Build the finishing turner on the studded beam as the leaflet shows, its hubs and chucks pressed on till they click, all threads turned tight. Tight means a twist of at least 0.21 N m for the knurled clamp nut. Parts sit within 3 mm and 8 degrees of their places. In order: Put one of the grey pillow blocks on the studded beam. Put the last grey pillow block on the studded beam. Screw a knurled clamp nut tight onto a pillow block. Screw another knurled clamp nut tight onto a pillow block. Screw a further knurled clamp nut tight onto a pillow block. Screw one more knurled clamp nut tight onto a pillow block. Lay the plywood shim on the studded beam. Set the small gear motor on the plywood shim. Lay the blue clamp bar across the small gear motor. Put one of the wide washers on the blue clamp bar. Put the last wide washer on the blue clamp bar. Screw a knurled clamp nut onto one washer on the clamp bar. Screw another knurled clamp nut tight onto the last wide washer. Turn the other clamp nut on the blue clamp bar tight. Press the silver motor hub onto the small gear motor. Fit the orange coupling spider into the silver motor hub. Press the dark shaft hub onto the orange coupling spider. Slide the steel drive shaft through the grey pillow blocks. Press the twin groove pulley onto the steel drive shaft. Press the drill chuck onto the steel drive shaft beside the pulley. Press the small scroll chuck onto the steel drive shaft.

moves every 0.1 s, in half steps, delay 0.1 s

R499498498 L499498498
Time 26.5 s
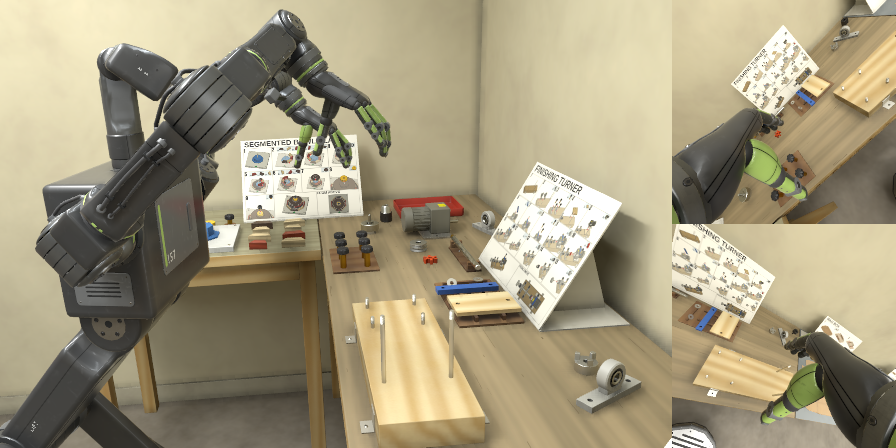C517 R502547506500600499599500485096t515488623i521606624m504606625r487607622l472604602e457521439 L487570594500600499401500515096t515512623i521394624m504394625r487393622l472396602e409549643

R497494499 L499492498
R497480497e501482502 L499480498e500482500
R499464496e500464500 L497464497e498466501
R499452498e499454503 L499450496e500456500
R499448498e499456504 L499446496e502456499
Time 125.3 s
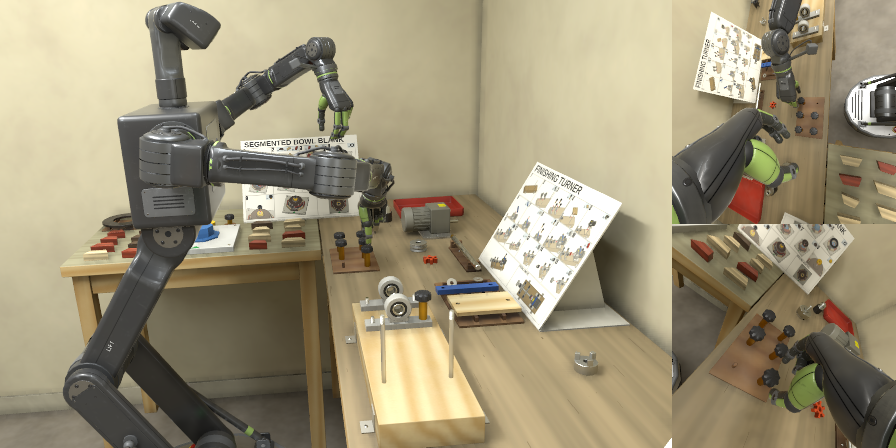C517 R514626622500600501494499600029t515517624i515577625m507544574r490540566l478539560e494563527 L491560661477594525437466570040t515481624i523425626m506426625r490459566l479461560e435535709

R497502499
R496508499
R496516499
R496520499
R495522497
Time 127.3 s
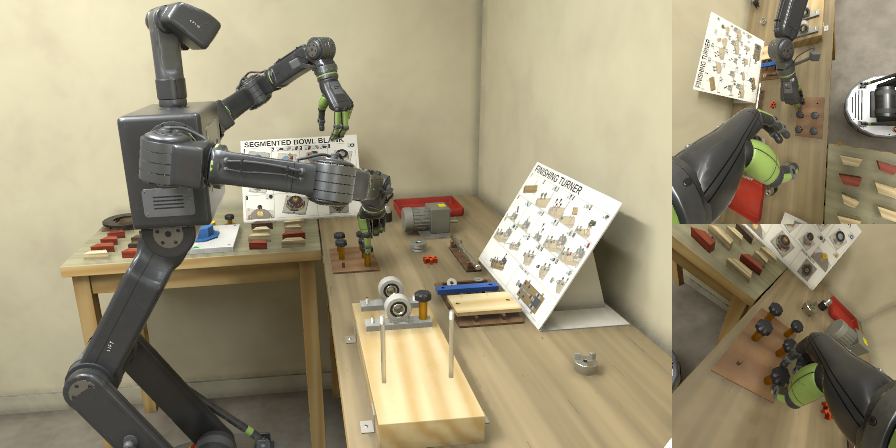C517 R514633622500600501495499600016t515524624i515567625m507544572r490540564l479539558e493567528 L491560661477594525437466570040t515481624i523425626m506426625r490459566l479461560e435535709

R499466496m500500497r500500497l500500498
R498454494m500500497r500500497l500500498
R498440486500498500500t501509498i501491498m500500497r500500497l500500498
R496432474500496500500t501505499i501494499m500500497r500501497l500501498
R496430453500494500500t500504499i500495499r500501499e501464458
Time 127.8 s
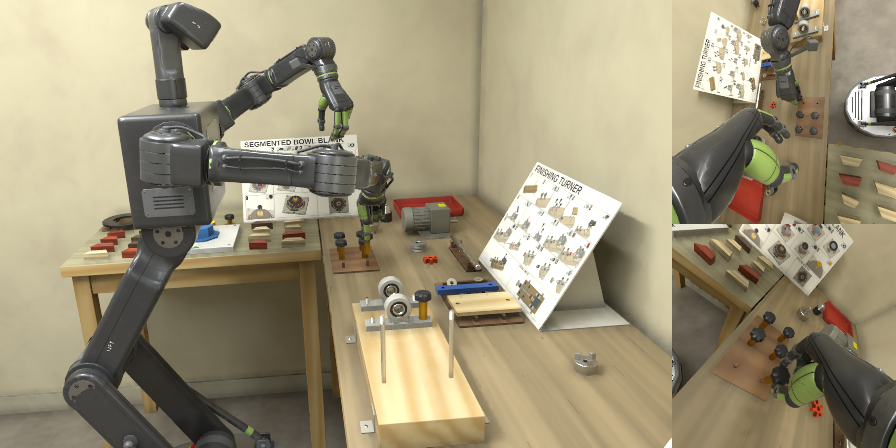C517 R514622620500600501493499600015t515525625i515568626m507544567r490540559l479540554e494562526 L491561661477594525437466570040t515481624i523425626m506426625r490459566l479461560e435535709

R497436436501490502500r500502500e497468442
R496444421501488502500t500505499i500494499m500500501r500501501e494476435
R496456413500486500500t501507498i501493498e489486430 Le502506499
R494464408500486500500t501508498i501492498m499500500r500500499e485490431
R495466405500486500500t501509498i502491498m500501498l500500499
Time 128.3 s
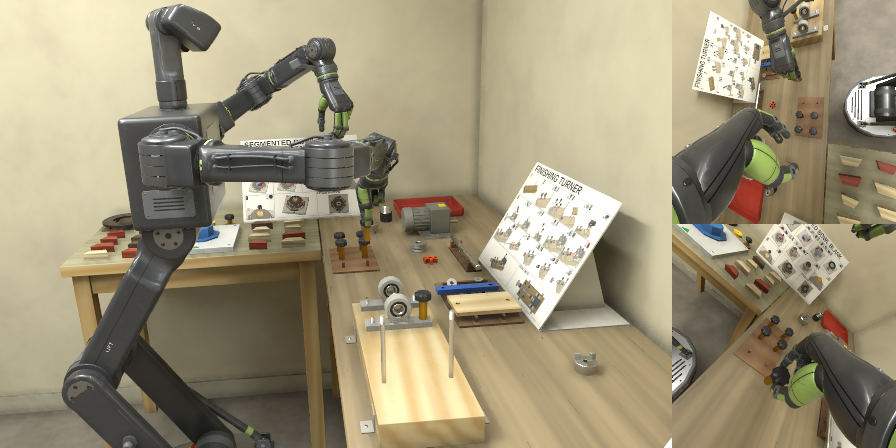C517 R513607601501600502483498599016t515525624i515567626m507544567r490542559l478541553e492554509 L491560661477594525437466570040t515481624i523425626m506426625r490459566l479461560e435536709

R495482403499486503500t500510498i501490498r500501498l500501498
R497480403499486503500m500501498
R495484399498486501500t501511498m500500498r499501498
R495488397500486500500i502490497e466500437
R494492395501486502500l500500499e462498439
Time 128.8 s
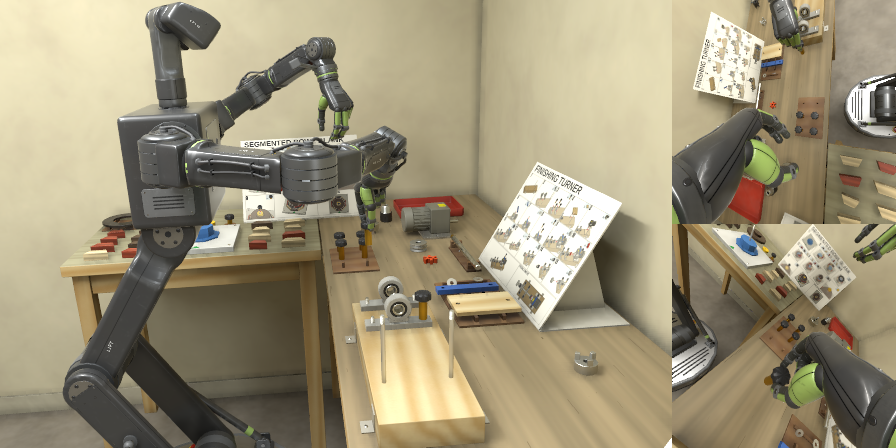C517 R512602574501600501471499596016t515525624i515567626m507545563r490543557l478542552e485554489 L491560661477594525437466570040t515481624i523425626m506426625r490459566l479461560e435535709

R494494395501486502500e462500445
R494498395498486501500e461502449
R495502397498486501500e463504457
R496504401500486500500e462504459
R497508404500486500500e466502467
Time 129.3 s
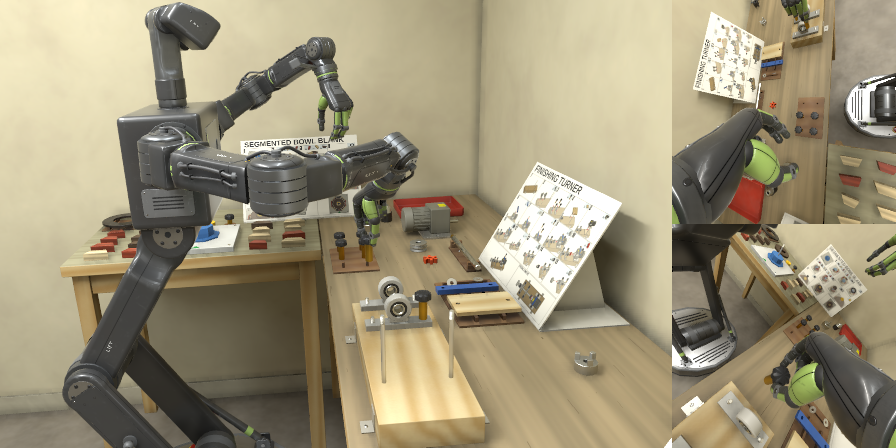C517 R512602546500600501458499591016t515525624i515567625m507545563r490543556l478542551e473554473 L491560661477594525437466570040t515481624i523425626m506426625r490459566l479461560e435535709

R497514404498488501500
R495518405498488501500
R495524411498488501500
R495532418498488501500
R494536435500490500500
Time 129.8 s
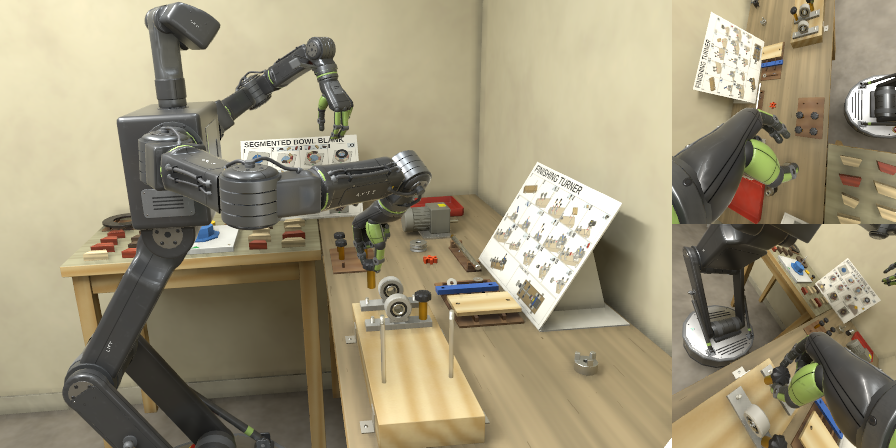C517 R511608518500600501447499585016t515525624i515567625m507545563r490543556l478542551e462557463 L491560661477594525437466570040t515481624i523425626m506426625r490459566l479461560e435535709

R496534455
R499526475498498501500t501509498i501491498
R499518490t501506499i500494499l501500501
R497508497t501505499i500496499m500500502r500500502l501499502
Ri500495499m500499503r500499503
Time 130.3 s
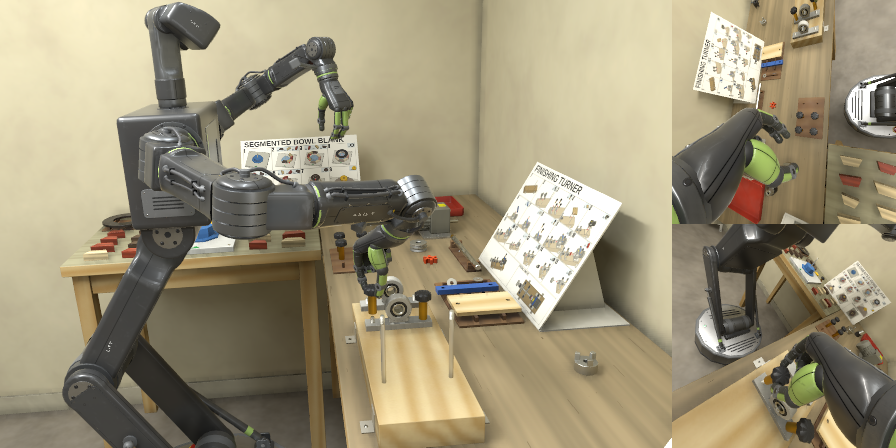C517 R511615511500600501445499583016t516525624i515568625m507545563r490543557l478541552e461559462 L491560661477594525437466570040t515481624i523425626m506426625r490459566l479461560e435535709

Rt500505499m500499503l501499502
Rm500500502
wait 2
R499498503
R499498504
hold
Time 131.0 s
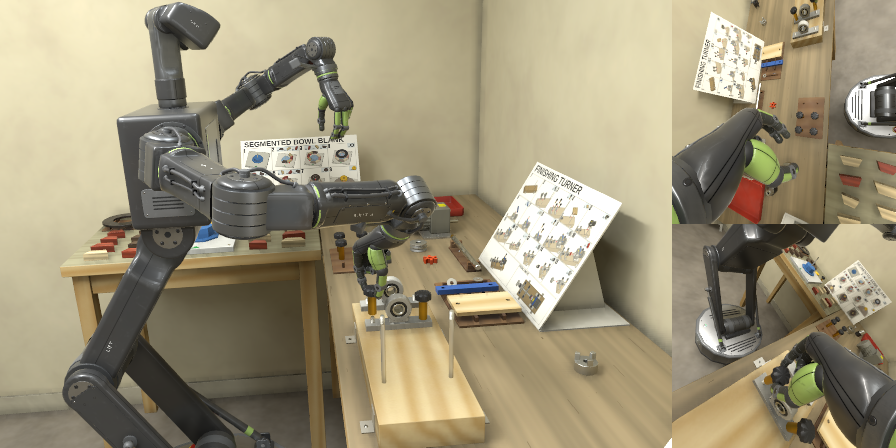C517 R511615512500600501445500583016t516525624i515568625m507544567r490542559l479540554e461559462 L491560661477594525437466570040t515481624i523425626m506426625r490459566l479461560e435535709

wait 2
R497500499
R497504499
R497508497e500496500
R496508499
R498506501
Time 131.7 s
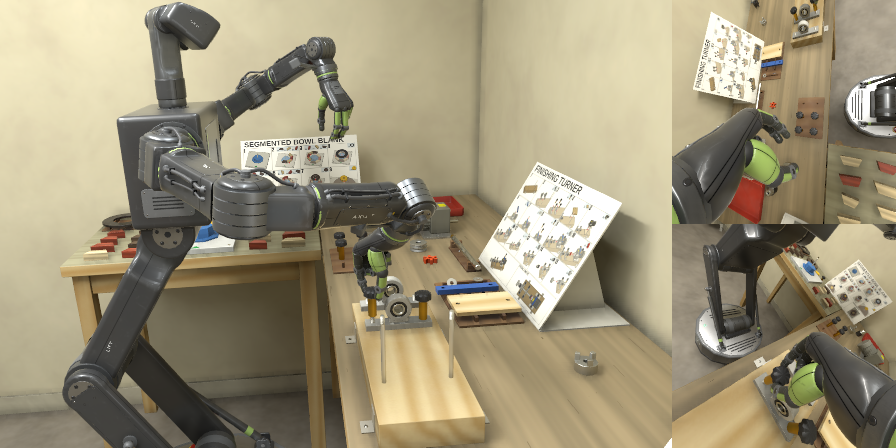C517 R511617511500600501445499583016t516525624i515568625m507544567r490542559l479540554e461559462 L491560661477594525437466570040t515481624i523425626m506426625r490459566l479461560e435535709

R498508501
R498508501
R498506501
R497504499
hold
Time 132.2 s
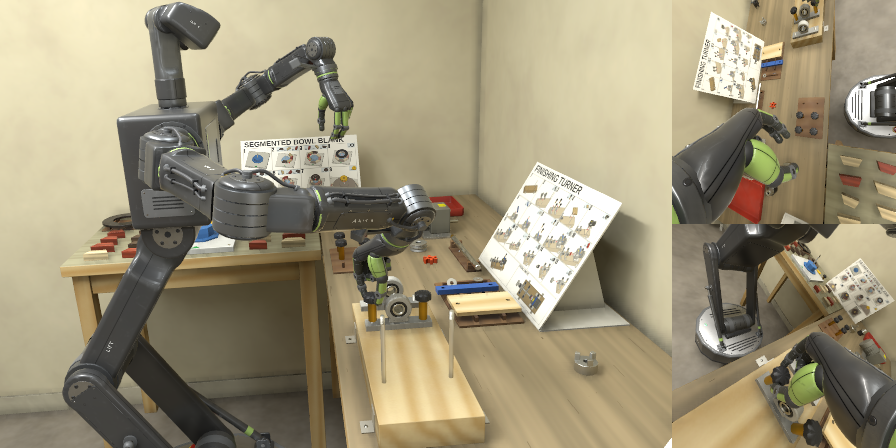C517 R511619511500600501445500583016t516525624i515568625m507544567r490542559l479540554e461559463 L491560661477594525437466570040t515481624i523425626m506426625r490459566l479461560e435535709

Rt499506499i501493499m500500501r500500501l500500501
Rt499507499i501492499r501500500
Rt499508498m500500499r500500499l500500499
R499500498t500504499i501496499m500500499r500500499l500500499
R503498495t501500500i500500499r499500500
R506496492t500497500i500502500m500500501l500500501
R507496489t500495500i500503500
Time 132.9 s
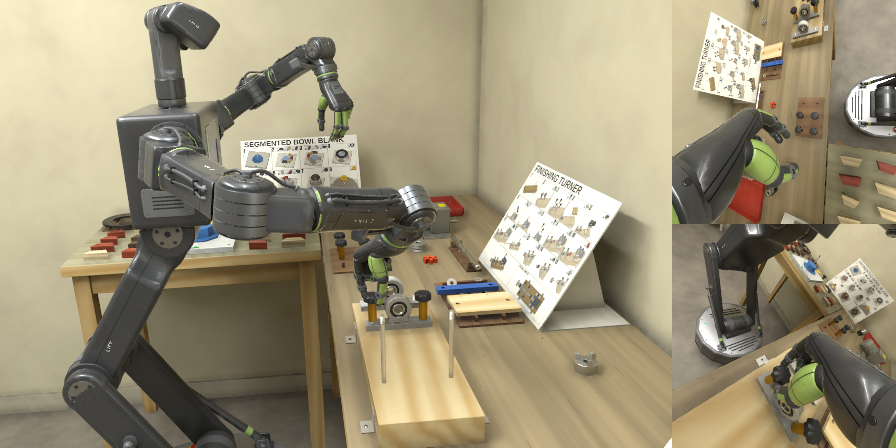C517 R511619511500600501445499583017t516525624i515570626m507544566r490542559l478540553e461559463 L491560661477594525437466570040t515481624i523425626m506426625r490459566l479461560e435535709

R514496491t499493500i500505500m500500502r500500502l501500502
R526498496m500500504
R532498494i501500499m499500505r500500503l500500503
R529498485i501497499m499500505
R519498473i501495499r500500502
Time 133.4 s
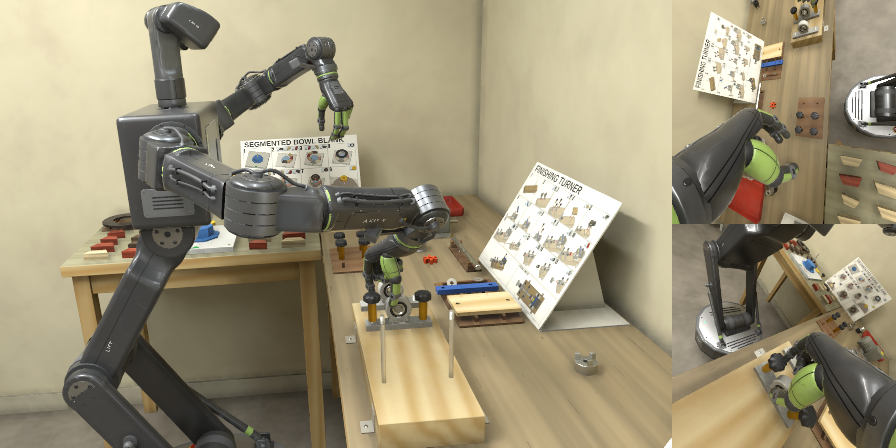C517 R517619509500600501445499583029t515518624i515581626m506544571r490542562l478540556e465560465 L491560661477594525437466570040t515481624i523425626m506426625r490459566l479461560e435535709

R508498464i501492499r500500502l501500502
R492498461i501490499m500500501
R472500463i503490499
R454502475i502493500r500499501l500499501
R453502496i502501501
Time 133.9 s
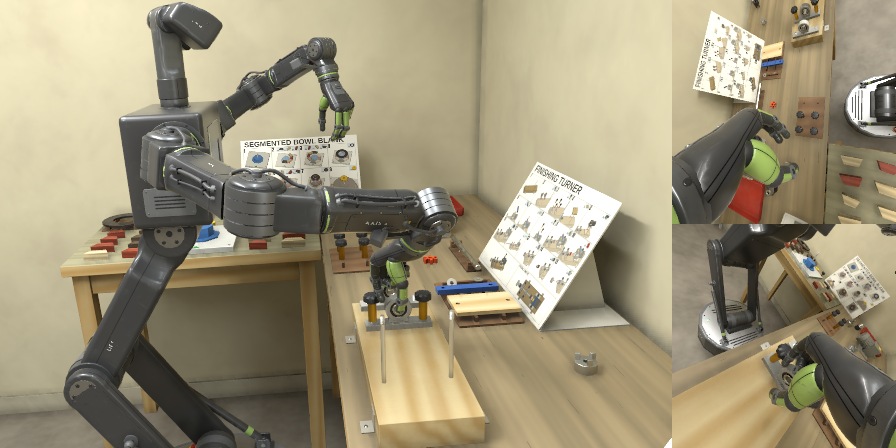C517 R518618502501600501446500584023t515518624i515568623m506544574r490542565l479540559e464560465 L492561661477594525437466570040t515481624i523425626m506426625r490459566l479461560e435535709

R462502518i501505502
R477500532i500506501r500499501e494494495
R494498535i499506501l501500500
R509496535i498506501
R522498531i498506501
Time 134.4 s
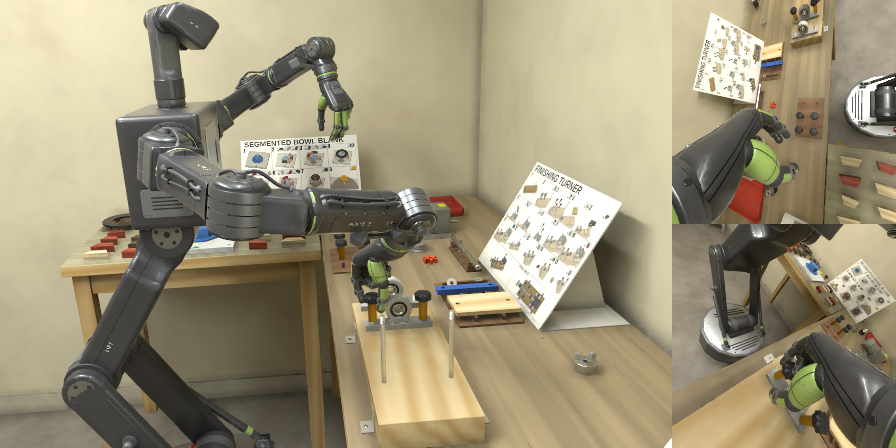C517 R511619507500600500445500583026t515518624i517573625m506544574r490540566l479539560e459559461 L491560660477594525437466570040t515481624i523425626m506426625r490459566l479461560e435535709

R531498518i497502500
R534498500
R529498485i499497499
R519498473i500496499
R505498463i500495499
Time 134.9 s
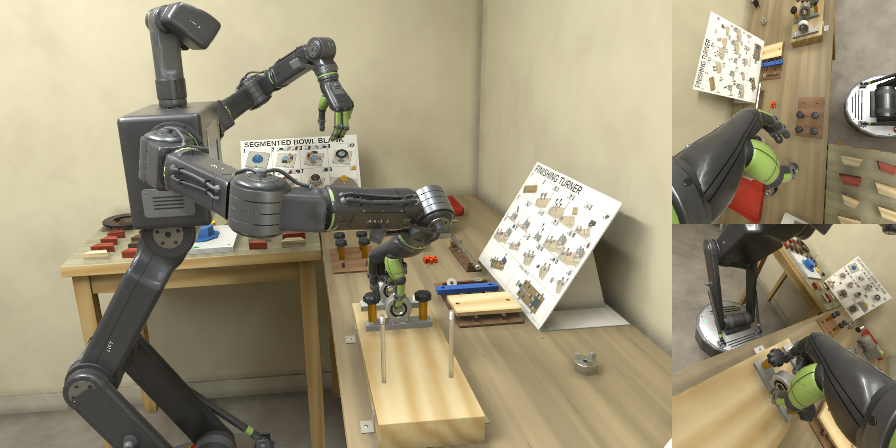C517 R519619508500600501445499583029t515518624i514579625m506544574r490540566l479539560e466560466 L492561661477594525437466570040t515481624i523425626m506426625r490459566l479461560e435535709

R490498461i501494500
R472500465i502493500
R455502476i502495500
R453502498i501501501
R462502518i500505501
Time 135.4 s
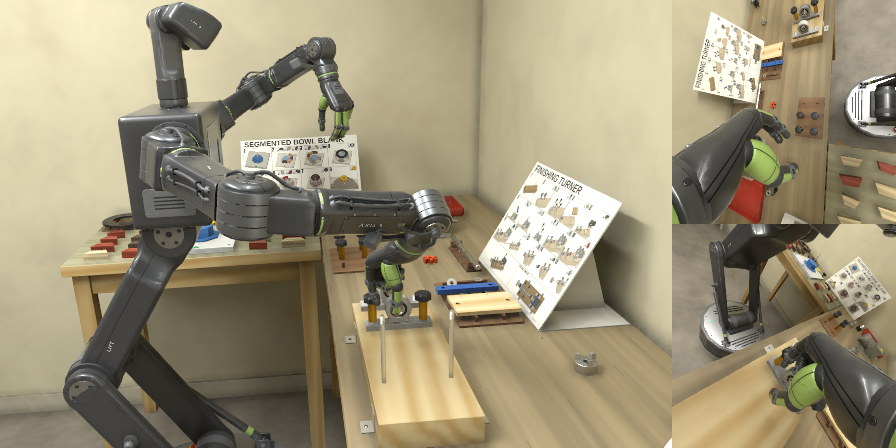C517 R514619501500600501445500584023t515518624i516568624m506544574r490540566l479539560e460560462 L491560660477594525437466570040t515481624i523425626m506426625r490459566l479461560e435535709

R477500532i500507501e497494497
R492498536i499506500
R509498537i499507501
R522498531
R533496519i498502500
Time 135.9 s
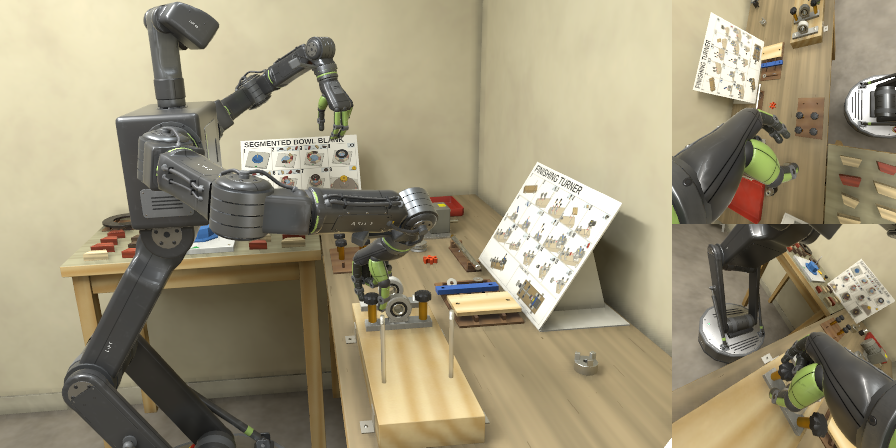C517 R512619508500600501445499583028t515518624i516578626m506544574r490540566l479539560e460559462 L491560660477594525437466570040t515481624i523425626m506426625r490459566l479461560e435535709

R532496502
R529498485i499496499
R519500473
R506498465i500494499
R490498461i501492500
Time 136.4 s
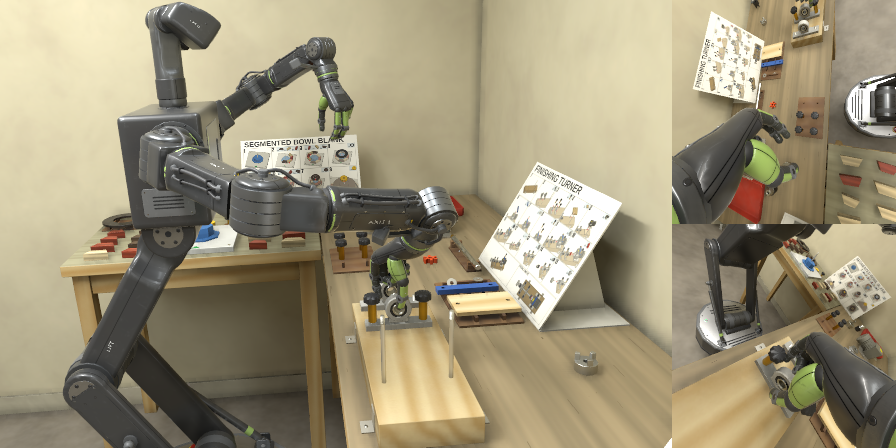C517 R520619507500600501445499584030t515518624i513581625m506544574r490540566l479539560e466560467 L491561661477594525437466570040t515481624i523425626m506426625r490459566l479461560e435535709

R472500463i502491500
R455500476i502494500
R451502499
R462502518i501504501
R477500532i500506501
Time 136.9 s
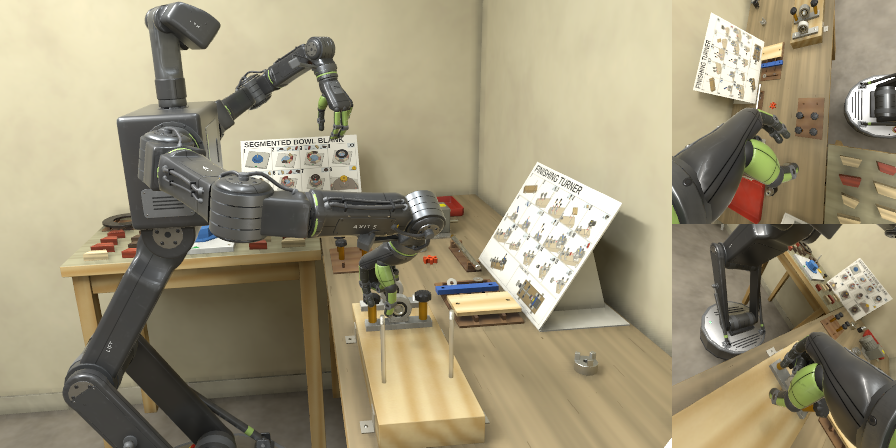C517 R512619502501600501445500584024t515518624i516570625m506544574r490540566l479539560e459560461 L491560660478594526437466570040t515481624i523425626m506426625r490459566l479461560e435535709

R494498535i500505500e508492504
R509498535i499506500e516498512
R522496531i498507500e527502519
R533498519i498503500
R534498502i498499500
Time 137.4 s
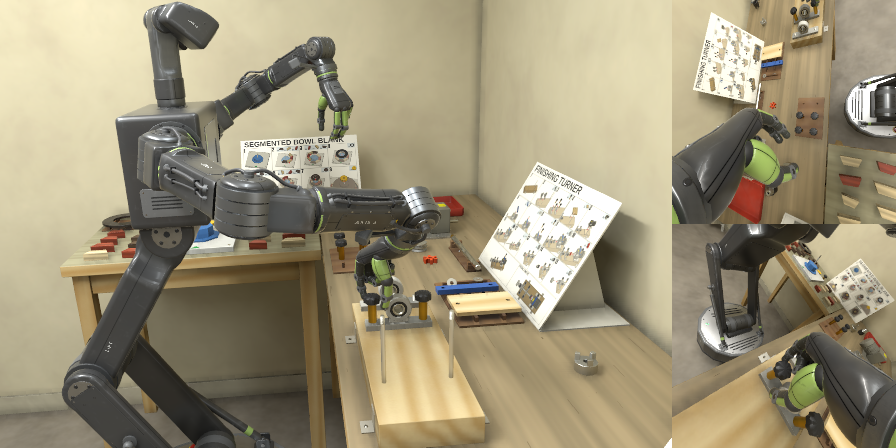C517 R513619510500600501444499583029t515518624i516579625m506544574r490540566l479539560e462559463 L491561661477594525437466570040t515481624i523425626m506426625r490459566l479461560e435535709

R529496487i498497500
R519498473i499496500
R507498462i500494500
R490500461i502493500
R472502463i502491500
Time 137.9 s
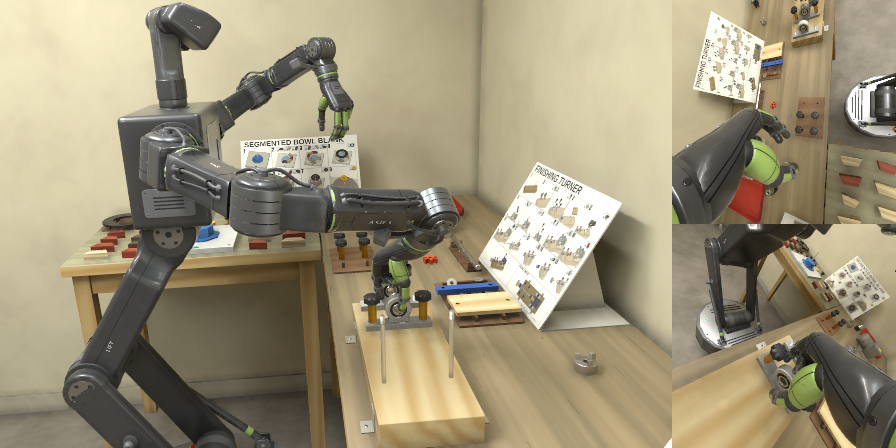C517 R521619505501600501446500584028t515518624i513578625m506544574r490540566l479539560e466560466 L492561661477594525437466570040t515481624i523425626m506426625r490459566l479461560e435535709

R462502472i502494500
R473502488
Ri501504501
Ri500504500
hold
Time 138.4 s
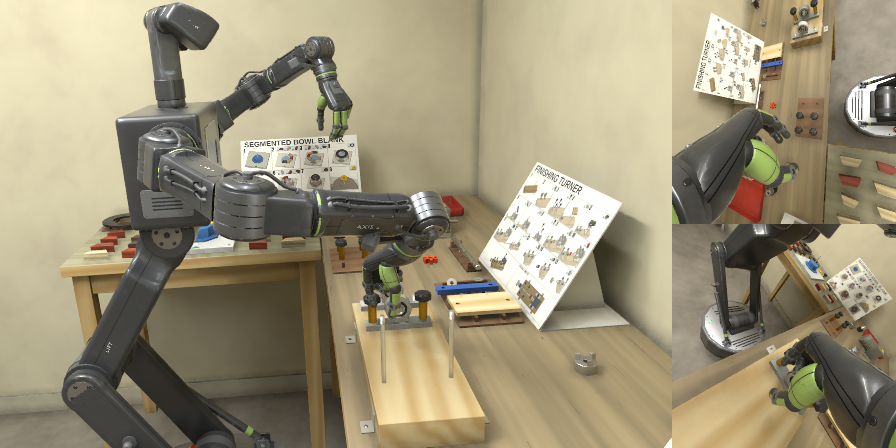C517 R515619500501600501445500584025t515518624i516572626m506544574r490540566l479539560e462560463 L491560660478594525437466570040t515481624i523425626m506426625r490459566l479461560e435536709

Ri499504500
Ri498505500
R495500504i498506500
R489498506
R487498506i498507501
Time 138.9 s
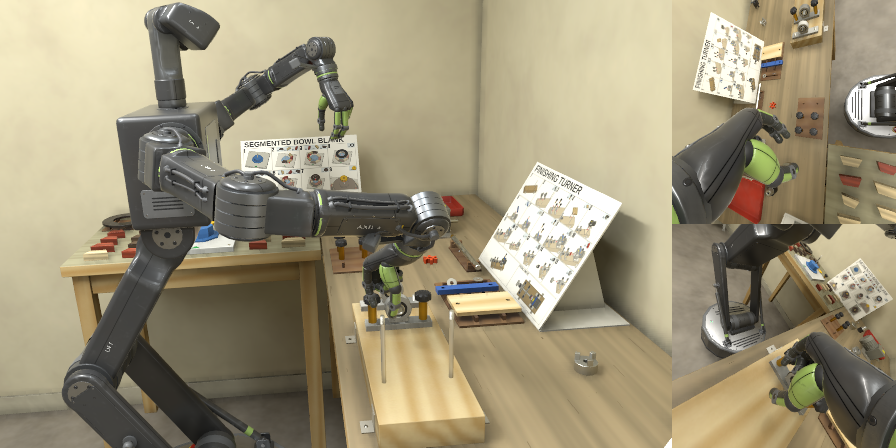C517 R515619500500600501445499583025t515518624i515572625m506544574r490540566l479539560e461560463 L491560660477594525437466570040t515481624i523425626m506426625r490459566l479461560e435535709

R486498509
R487498511i499508501
R487498512i499509500
R489498512
R492498513i498508500
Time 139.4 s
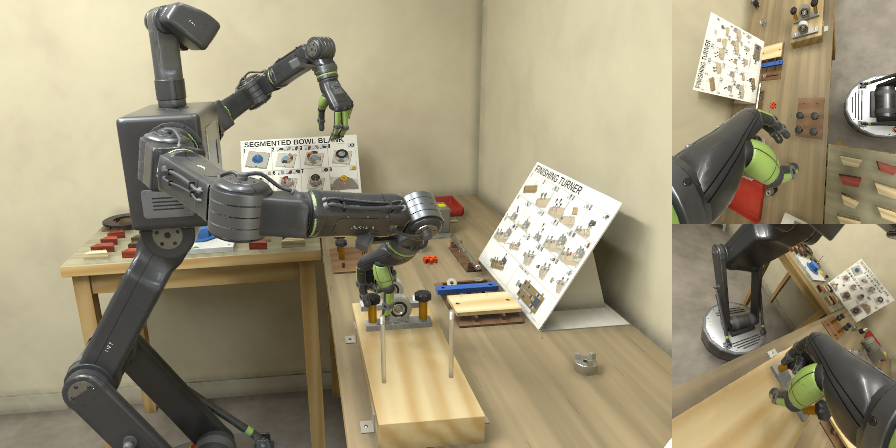C517 R512620501500600501445500583026t515518624i515575625m506544574r490540566l479539560e460560462 L491560660477594525437466570040t515481624i523425626m506426625r490459566l479461560e435535709

R492496515
R492496515
R495496516
R497496516
R498496515i499502500
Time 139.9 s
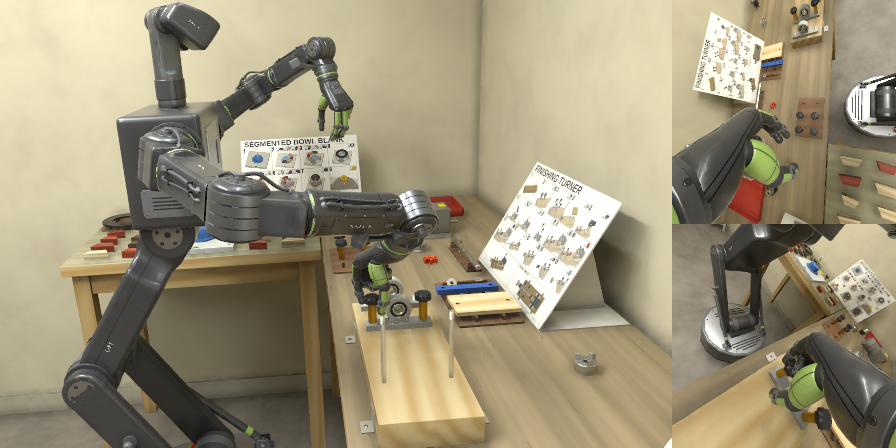C517 R511620504500600500445500583028t515518624i515579626m506544574r490540566l479539560e459560461 L491560660477594525437466570040t515481624i523425626m506426625r490459566l479461560e435535709

R500496515
R502496514i499500500
R502496514i499499500
R504498513i499498500
R506498511i500497500
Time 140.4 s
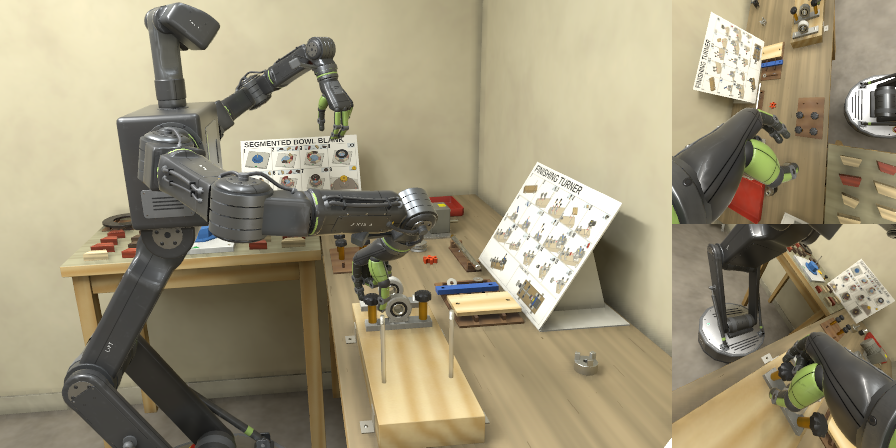C517 R511619508500600501445500583029t515518624i514580626m506544574r490540566l479539560e460560462 L491560661477594525437466570040t515481624i523425626m506426625r490459566l479461560e435535709

R507498508i500496500
R506498506i501496500
R508498504
R509498503i500496499e513492508
R509498503i500496499e513492508
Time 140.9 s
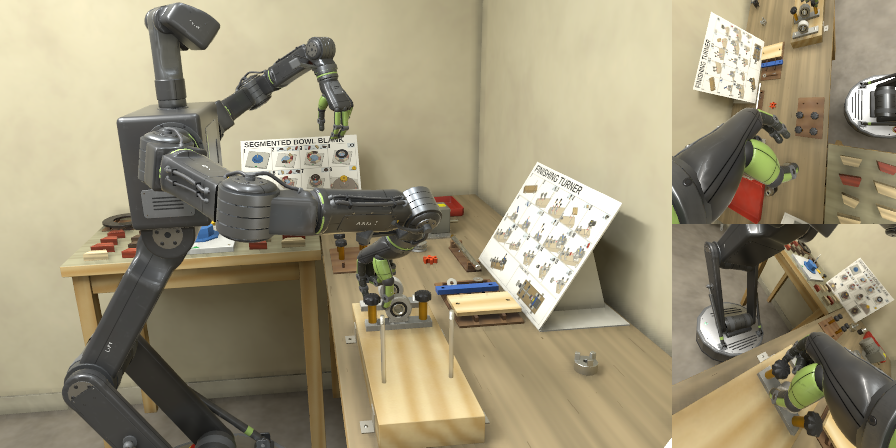C517 R513620510500600501445499583028t515518624i515578626m506544574r490540566l479539560e462560463 L491560661477594525437466570040t515481624i523425626m506426625r490459566l479461560e435535709

R511498501i500495499e509502508
R512498498e511502509
R511498496i500494499
R509498495
R508498493
